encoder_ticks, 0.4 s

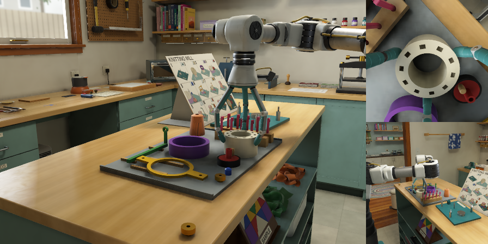R joints 103 44 -92 106 -85 91 147, 489 -119 53, 0 0 -100, -9 100 0, 88, tips 0 -50 199, 44 25 199, -43 26 199. Torso joints 275. Camera 278 780 311, 39 -89 -23, -92 -40 -1
3217,2547,996,3255,1081,3081,3721,88,0,-50,199,44,25,199,-43,26,199,275

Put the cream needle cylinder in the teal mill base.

3243,2547,997,3252,1104,3095,3719,73,0,-34,197,22,12,197,-21,12,195,276
